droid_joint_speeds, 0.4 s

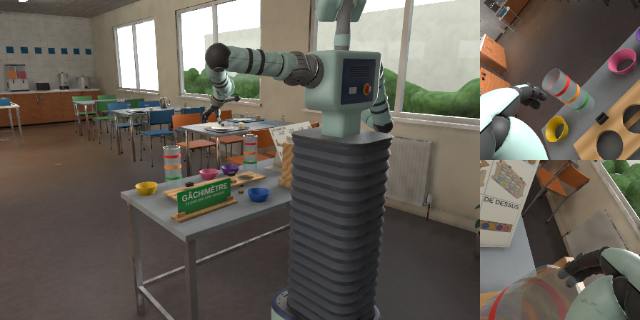R joints -8 27 27 109 37 -95 61, 322 -557 260, 1 -3 -100, 62 -79 3, 81, tips 12 -12 102, 18 83 104, 3 84 105. L joints 55 94 -73 126 63 -55 82, 411 340 374, 0 0 -100, -100 0 0, 81, tips 12 31 88, 18 -110 89, 3 -111 91. Torso joints 432. Base. Camera -879 1264 621, 74 -62 -25, -64 -77 -1

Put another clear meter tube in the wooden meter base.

[0.00, -0.01, -0.02, -0.04, -0.04, 0.06, -0.01, 0.16, 0.000, 0.000, 0.000, 0.000, 0.000, 0.000, 0.000, 0.000, 0.000, 0.00, 0.00, 0.00, 0.00, 0.00, 0.00, 0.00, 0.00, 0.000, 0.000, 0.000, 0.000, 0.000, 0.000, 0.000, 0.000, 0.000, 0.000, 0.000, 0.000, 0.000]
